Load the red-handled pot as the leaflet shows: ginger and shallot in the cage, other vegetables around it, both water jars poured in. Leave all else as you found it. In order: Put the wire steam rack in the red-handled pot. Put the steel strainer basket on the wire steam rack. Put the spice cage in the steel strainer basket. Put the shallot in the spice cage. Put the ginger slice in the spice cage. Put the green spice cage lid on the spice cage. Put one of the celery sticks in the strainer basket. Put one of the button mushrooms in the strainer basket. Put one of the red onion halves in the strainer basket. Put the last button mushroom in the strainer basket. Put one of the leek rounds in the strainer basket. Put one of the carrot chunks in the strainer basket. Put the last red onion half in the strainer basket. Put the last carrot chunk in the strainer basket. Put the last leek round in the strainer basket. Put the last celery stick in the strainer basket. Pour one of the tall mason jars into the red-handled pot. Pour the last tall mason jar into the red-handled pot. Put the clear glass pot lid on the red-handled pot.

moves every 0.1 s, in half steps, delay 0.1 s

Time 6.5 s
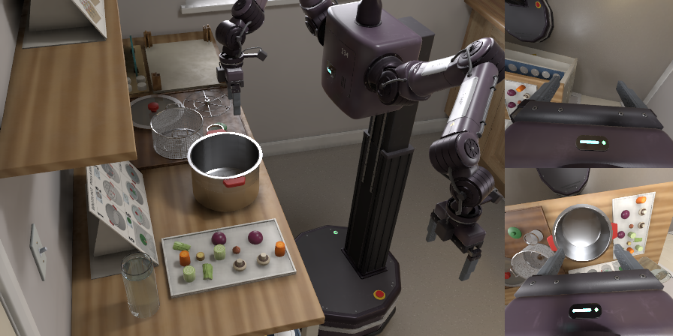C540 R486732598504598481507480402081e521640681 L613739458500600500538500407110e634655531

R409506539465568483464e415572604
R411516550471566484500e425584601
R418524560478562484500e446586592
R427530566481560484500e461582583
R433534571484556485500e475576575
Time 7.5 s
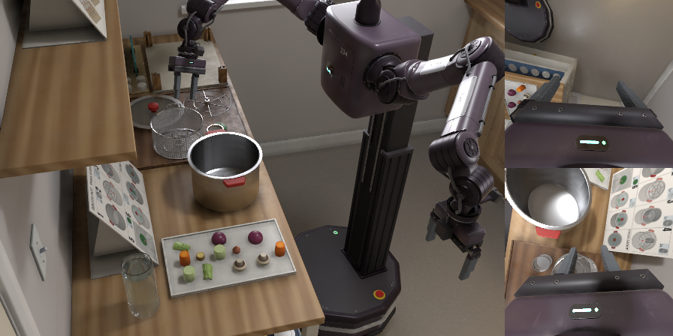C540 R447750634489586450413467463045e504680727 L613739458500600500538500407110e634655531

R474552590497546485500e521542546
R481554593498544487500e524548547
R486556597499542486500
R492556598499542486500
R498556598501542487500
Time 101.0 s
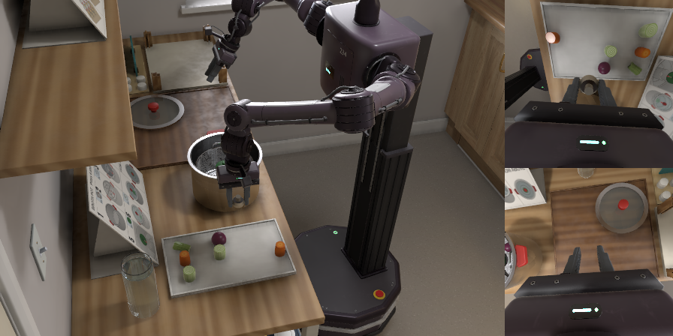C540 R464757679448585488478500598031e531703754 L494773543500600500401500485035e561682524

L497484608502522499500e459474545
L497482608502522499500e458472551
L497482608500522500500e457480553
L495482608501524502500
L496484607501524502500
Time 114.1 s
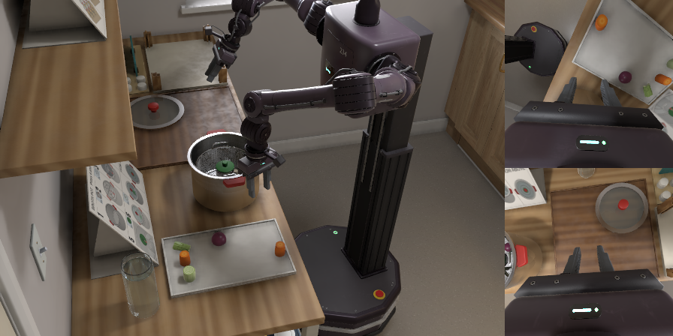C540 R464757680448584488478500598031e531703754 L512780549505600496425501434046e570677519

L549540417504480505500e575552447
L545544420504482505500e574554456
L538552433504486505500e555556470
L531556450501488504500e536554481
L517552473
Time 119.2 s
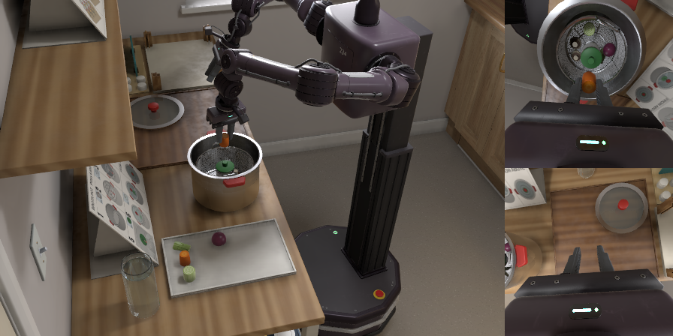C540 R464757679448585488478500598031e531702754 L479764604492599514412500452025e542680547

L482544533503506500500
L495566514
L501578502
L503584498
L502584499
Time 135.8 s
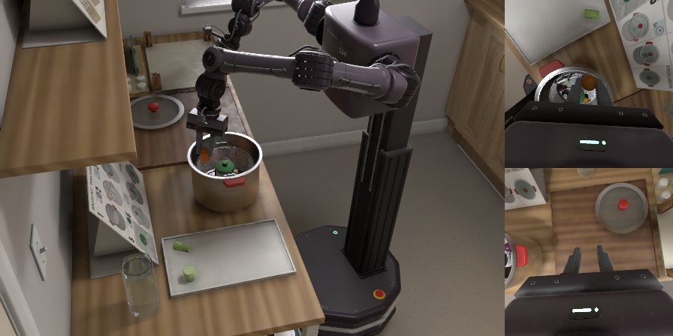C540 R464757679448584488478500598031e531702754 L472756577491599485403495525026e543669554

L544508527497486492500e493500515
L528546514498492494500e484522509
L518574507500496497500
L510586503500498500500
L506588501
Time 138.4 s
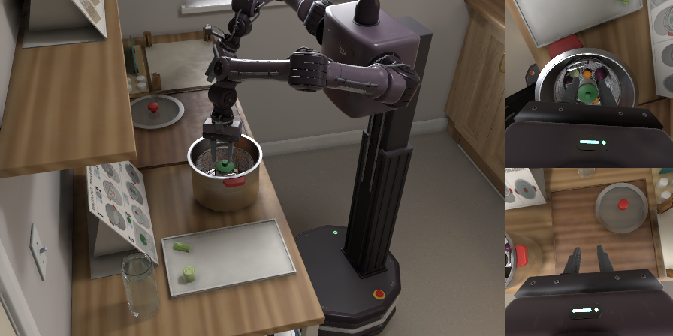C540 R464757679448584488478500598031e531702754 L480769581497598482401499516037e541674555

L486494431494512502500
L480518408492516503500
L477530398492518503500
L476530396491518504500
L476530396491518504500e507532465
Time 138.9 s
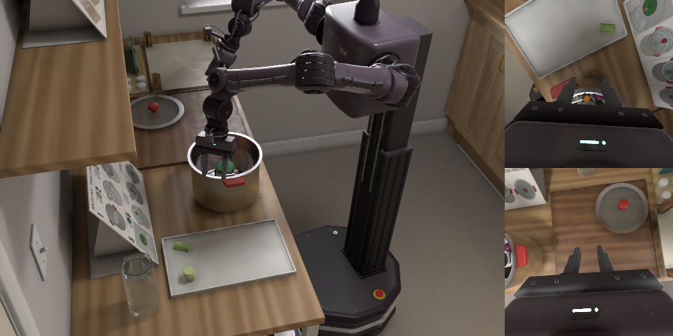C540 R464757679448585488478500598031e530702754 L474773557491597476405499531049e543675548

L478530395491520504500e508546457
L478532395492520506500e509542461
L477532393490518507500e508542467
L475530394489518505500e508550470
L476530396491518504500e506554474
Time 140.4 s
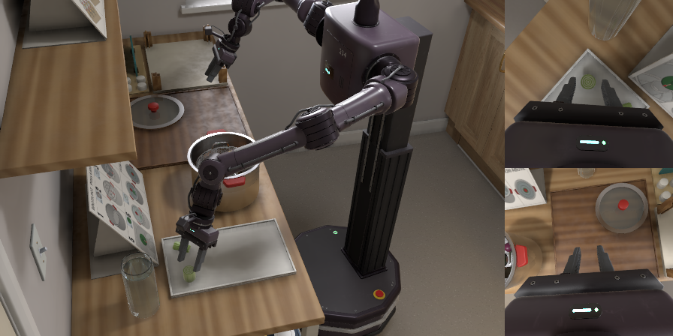C540 R464757679448584488478500598031e531703754 L460800502474591467421500562049e546705534

L504502499
L504516499
L504532499
L504536499
L503530498498500501460
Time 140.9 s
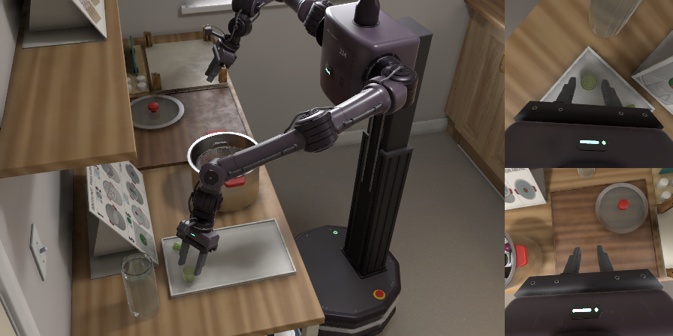C540 R464757679448585488478500598031e531703754 L460806502474591467421500562049e545709536

L504520499500500500460
L503510500501500502460
L503502500
L504500499500500500460
L504498499500500500490
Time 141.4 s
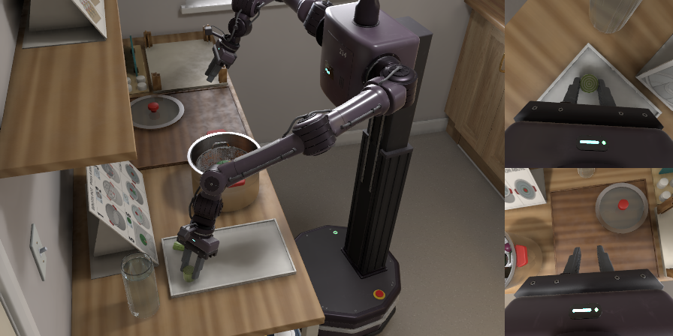C540 R464757679448584488478500598031e531703754 L460809502474591467421500562031e545712537

L504498499500500500490
L504498499500500500490
L504498499500500500490
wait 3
L504474499
L504448502
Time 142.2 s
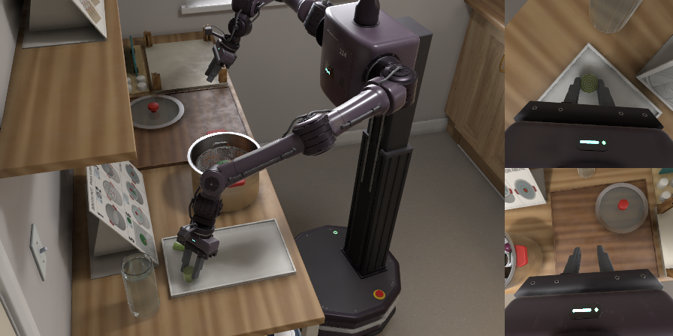C540 R464757679448585488478500598031e531703754 L460808502474591467421500562031e545710536

L505426514500506500500
L508420534500512497500
L510428562501524494500
L510444589502534493500
L510454602503538490500e502456503
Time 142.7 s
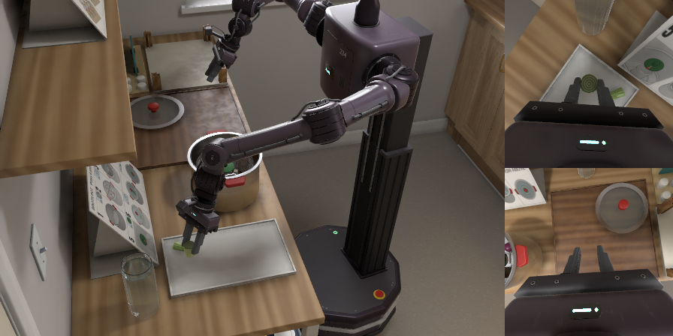C540 R464757679448584488478500598031e531703754 L462789515471592472433502574031e550695530

L509458605503540490500e495460511
L512458605503542490500e498462511
L514458604503542490500e496466515
L512456605501540492500
L512456605501540492500
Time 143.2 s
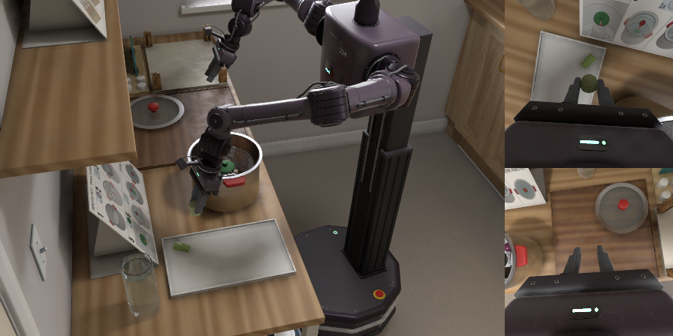C540 R464757679448585488479500598031e531703754 L464777544471594484466505594031e550684533

L513456602503542490500
L513458602504542492500
L513456602504540492500
L515456603503540490500
L514456604501540492500e481470549
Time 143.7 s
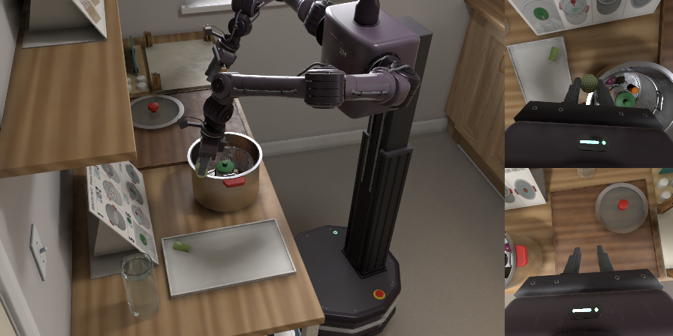C540 R464757679448584488478500598031e531703754 L467766572475597497506504600031e547676541

L514458604501540492500
L514464601503540490500
L514478594504538492500
L511510573504530495500
L508542551502522496500
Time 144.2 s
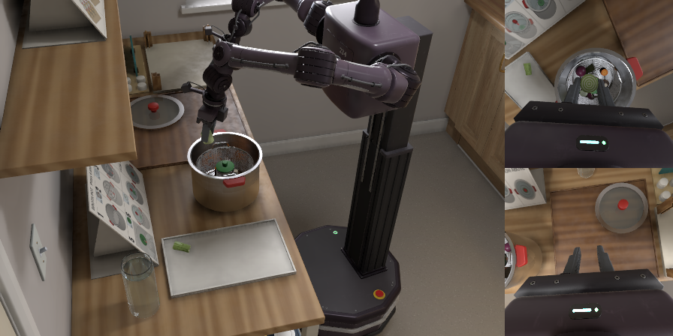C540 R464757680448584488478500598031e530703754 L469760599483598506540501592031e542672553

L506568528500512497500
L504582509
L504588499
L503588498
L504586499
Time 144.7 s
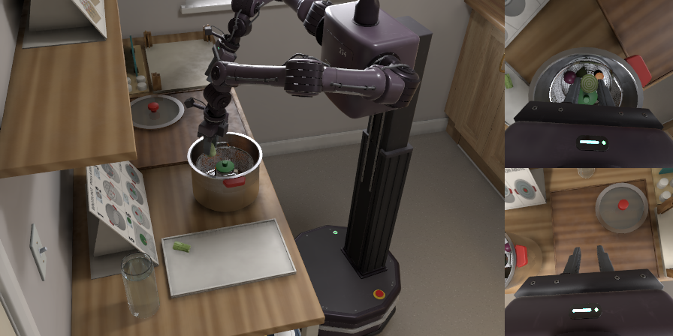C540 R464757679448585488478500598031e530703754 L470782603485599508545500589031e536684556

L504582499
L503568498
L503548498501500502510
L503526498501500502509
L504512499
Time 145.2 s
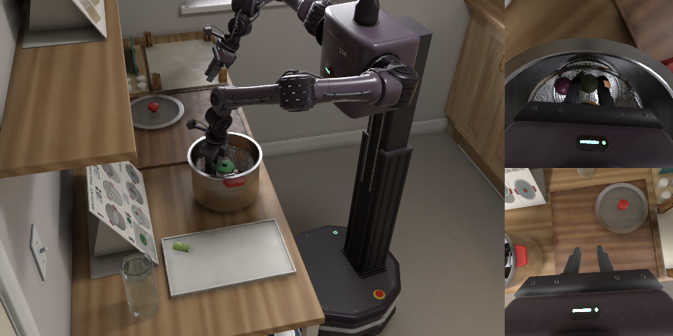C540 R464757679448585488478500598031e530703754 L470799602485599508545500589031e534694557

hold
hold
L502498499
hold
hold
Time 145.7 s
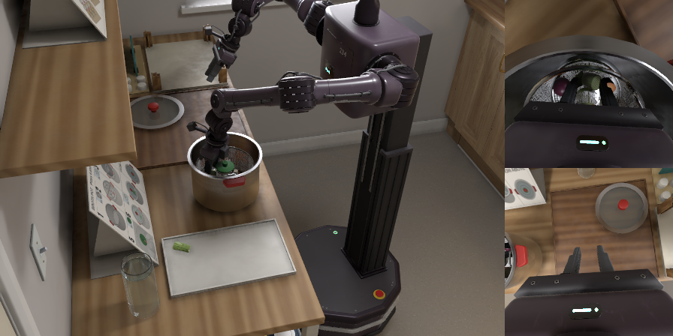C540 R464757679448584488478500598031e530703754 L470799603485598508545500589040e534695557

hold
L503472498e501480504
L503444498500498503500
L500418493502496506500
L499404481503494508503
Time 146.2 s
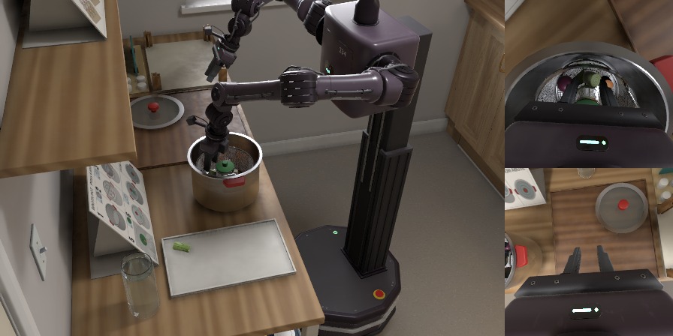C540 R464757679448585488478500598031e531702754 L470789602482598508544501590040e536687555

L491404457503494508500
L486420433503494508500
L481444413503494508500
L478466399504494505500
L478486392504494505500
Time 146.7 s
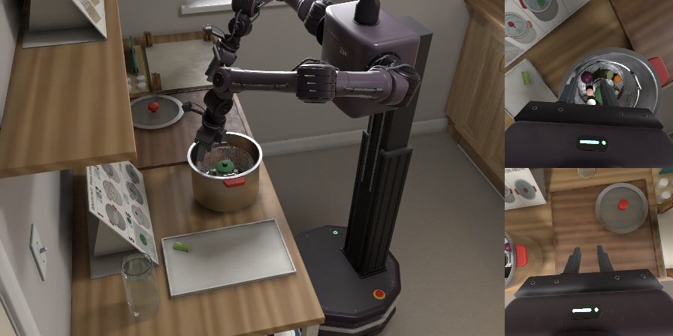C540 R464757679448584488478500598031e530702754 L465770583475596510538501592043e545678542

L478496392502496506500
L478500392502496506500
L477502390502494506500
L478506392502494506500
L479514394503496508500e507518485
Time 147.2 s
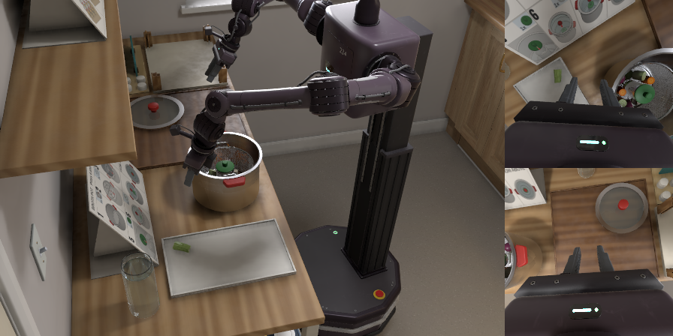C540 R464757679448584488478500598031e531702754 L458771553470595510534500594043e551682533

L479528404501496509500e502532486
L484542417501494509500e497552485
L490560438503494508500
L491572454502494506500
L494580472502494506500
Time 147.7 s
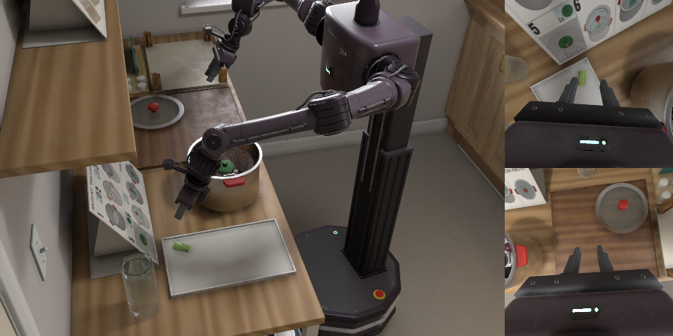C540 R464757679448584488478500598031e531703754 L453785533463592511529500596043e551693530

L499580486502496506500
L504568495501496504500
L503548500501498504500
L504524502
hold
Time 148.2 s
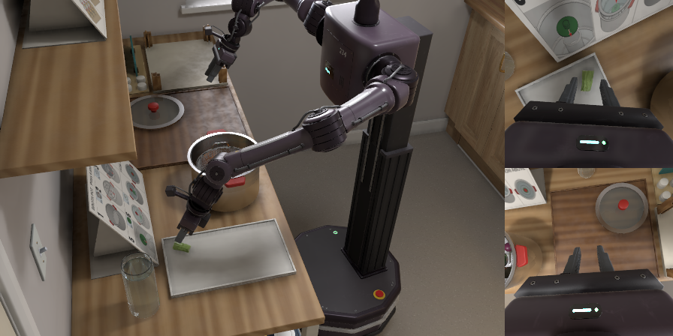C540 R464757679448584488478500598031e531703754 L453801531460591512527500596043e550704530

hold
hold
L502498499
L502510499500498500500
L502532499500496500500
L500546497498494501500
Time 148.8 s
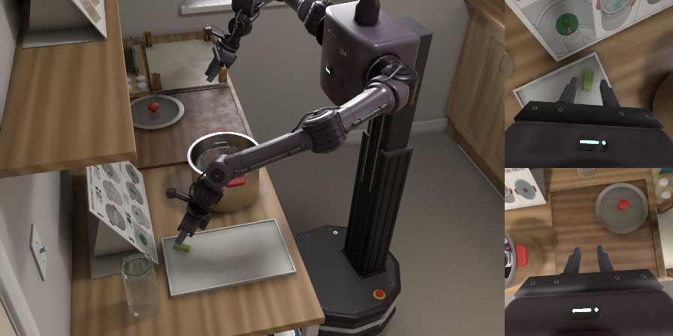C540 R464757679448584488478500598031e531703754 L452804531460591511525500597043e549706531

L500546497498494501500
L503534498500496500460
L503518500501498502460
L504506499501500502460
L504500499500500500500
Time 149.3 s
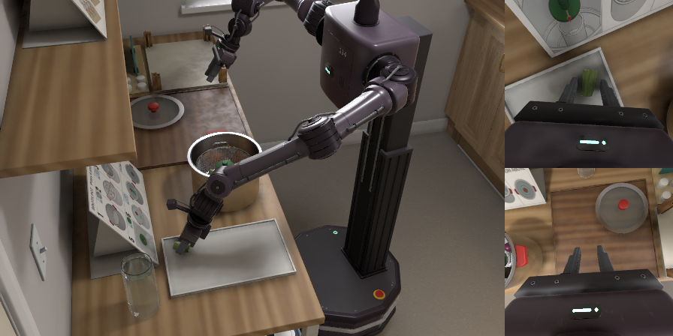C540 R464757679448585488478500598031e531703754 L452812530459591510522500597042e548712533

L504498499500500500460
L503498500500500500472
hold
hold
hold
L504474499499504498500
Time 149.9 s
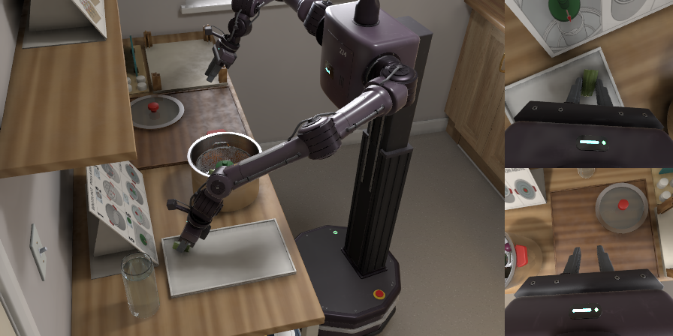C540 R464757679448584488478500598031e531703754 L452812530459591509522500597026e548712533

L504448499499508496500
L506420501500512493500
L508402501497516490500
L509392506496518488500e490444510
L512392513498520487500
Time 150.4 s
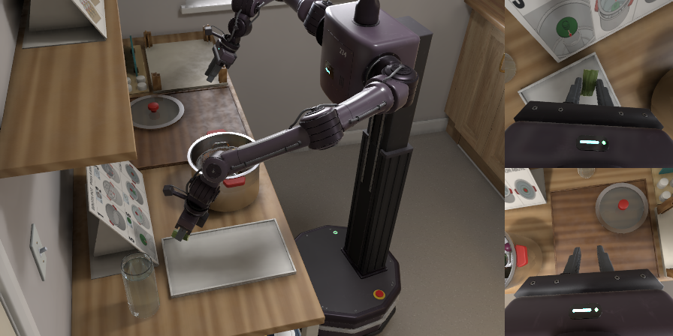C540 R464757679448584488478500598031e531702754 L453793530465593511532500595028e548698532

L522398531498522487500
L534408550498522487500
L545430569497522485500
L554454584497522485500
L557478592498522487500
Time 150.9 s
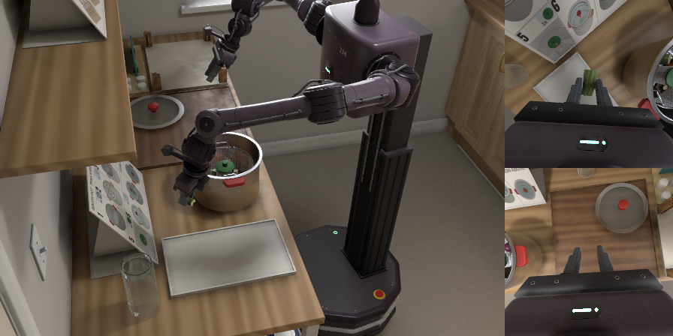C540 R464757679448585488478500598031e531702754 L460770544480597514551498586025e550682535

L558494596498520487500
L559502598499518488500
L558504596497518490500
L558502596497518490500
L561502597499518488500
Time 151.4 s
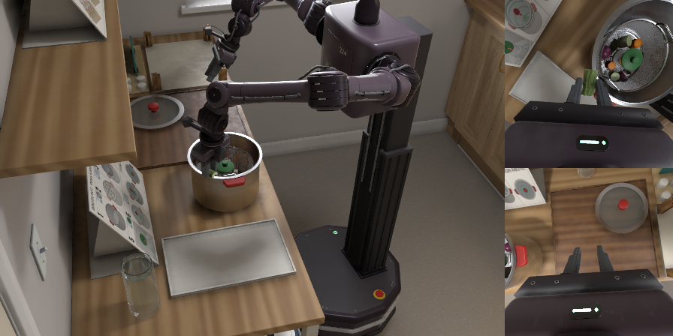C540 R464757679448585488478500598031e531702754 L475769570493599514565494576025e549677538

L560504595499518488500
L558508594497518490500
L555516589497518490500
L551524579499518488500
L542542564499518488500e468516548
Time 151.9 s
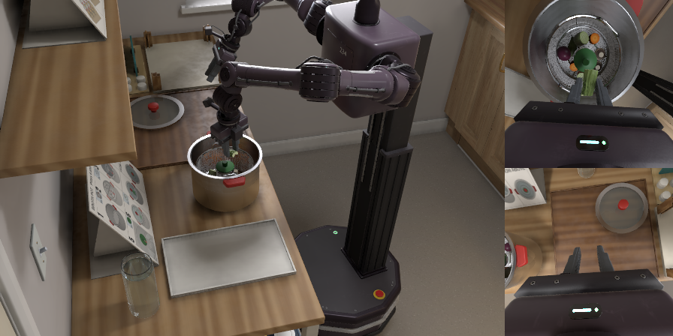C540 R464757679448584488478500598031e531702754 L490772596506599512576488564025e543677546

L533556548497518490500
L519554526500512493500
L509542509499508496510
L506526498500504497509
L505512496
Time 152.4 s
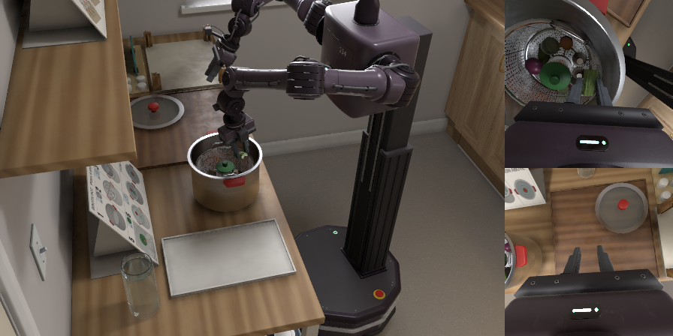C540 R464757679448585488478500598031e530702754 L496785605515598509582483554025e537683554

L503504498
hold
hold
L502498499
hold
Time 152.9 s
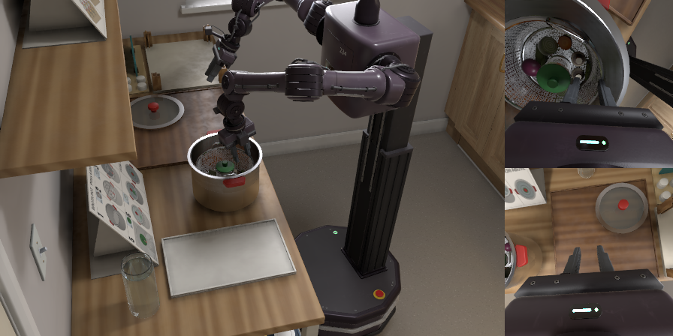C540 R464757679448584488478500598031e530702754 L496786605515598509582482554034e537684554

hold
L504476495500498507500
L508452487501492514500
L518442464503478520500
L530446439502462523500
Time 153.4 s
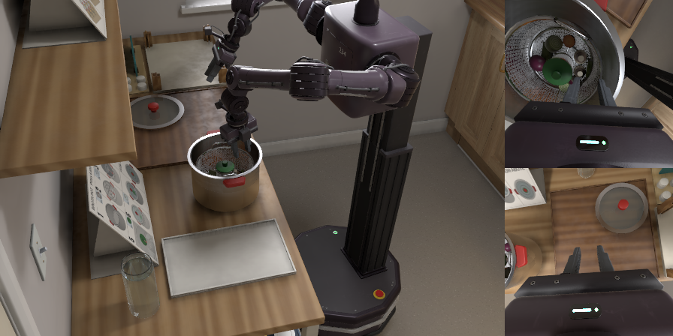C540 R464757680448585488478500598031e530702754 L497778601505599511579490561034e544679545

L534456421500452524500
L535468412499446523500
L535474412500444520500
L535476412500444520500e589498435
L537476411500444520500e592502443
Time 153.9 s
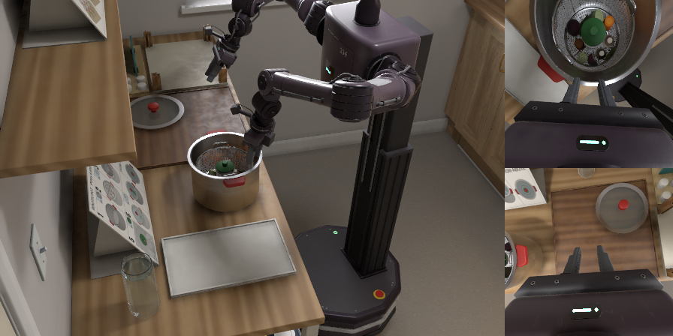C540 R464757679448585488478500598031e531703754 L506769578478597506540503592034e568677521

L538476410500444520500e594510449
L539476407500444520500e592512460
L538476406500444520500
L539476407500444520500
L540474409500446520500
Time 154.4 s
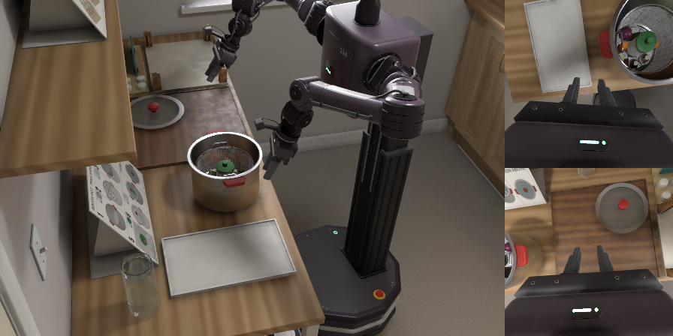C540 R464757679448584488478500598031e531703754 L516762553460591490486505599034e595682510

L540476412499446518500
L536478417500450517500
L528482437499462513500
L519488459499474508500
L510494480498488504500
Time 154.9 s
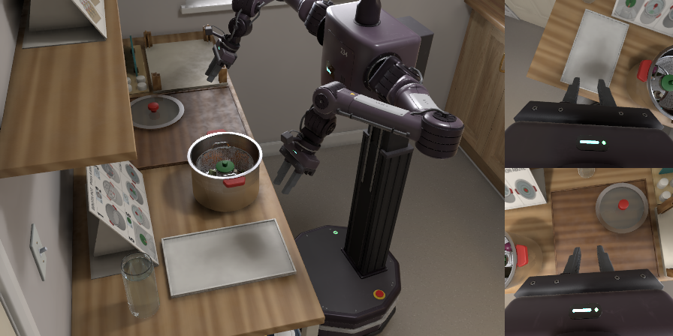C540 R464757679448584488478500598031e530703754 L524757534455585473448500586034e612690508

hold
hold
hold
hold
hold
hold
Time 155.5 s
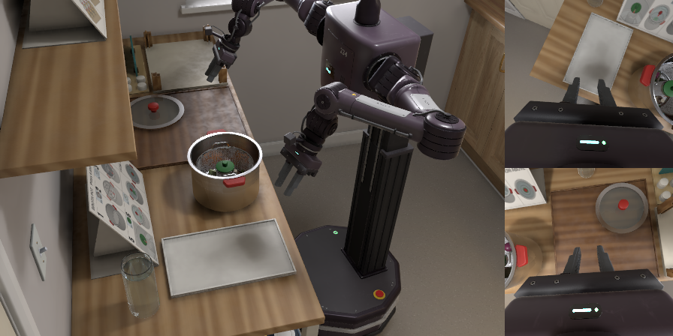C540 R464757679448584488478500598031e530703754 L525757533455585472447500585034e613690508

L501500502
hold
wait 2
R503502500 L503502500
R503514500e497516500 L503514500e496508501
R503532500e497534500 L503532500e496526501
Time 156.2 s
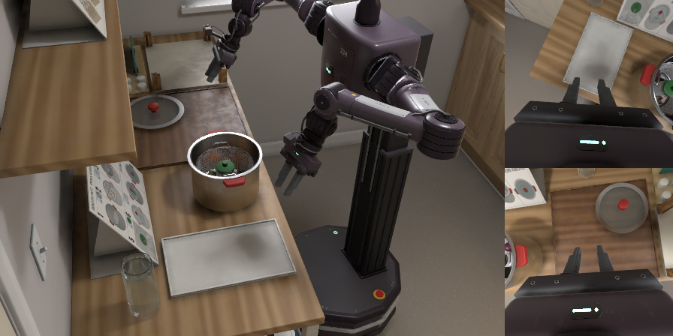C540 R464758679448584488478500598031e530704754 L524759533455585472447500585034e613691508

R501544502e497542500 L500544500e497540500
R500552500e500542500 L500552500e497544500
R502548499e499540498 L503548500e497542500
R503540500e497540500 L504540499e497540500
R503534500e497538500 L503534500e497538500
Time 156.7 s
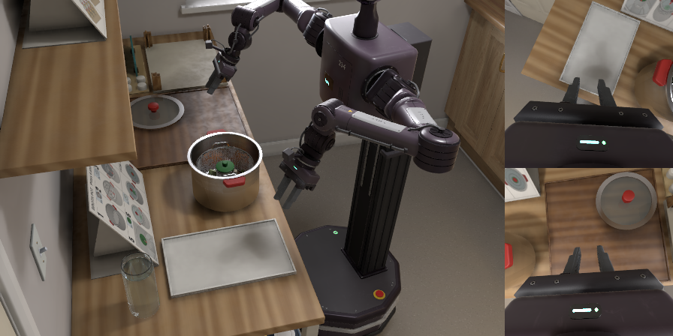C540 R464771679448584488478500598031e531716754 L524772533455585472447500585034e612703508

R504534502e497538500 L503534500e497538500
R503528500e496536498 L503528500e497534500
R503514500e496522498 L503514500e498522501
hold
hold
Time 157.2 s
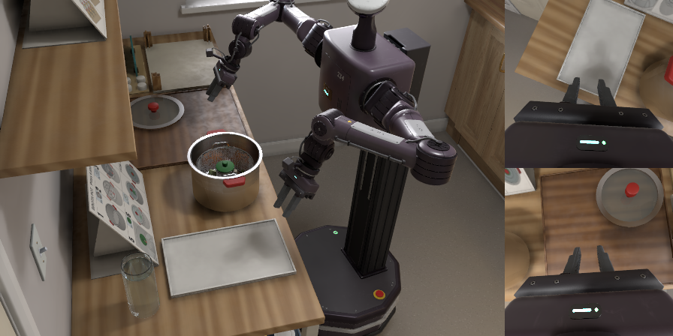C540 R464777679448584488478500598031e530723754 L524777533455585472447500585034e613710508

hold
hold
R476500495499500506540
R450502489498502511540
R424502484496502515540
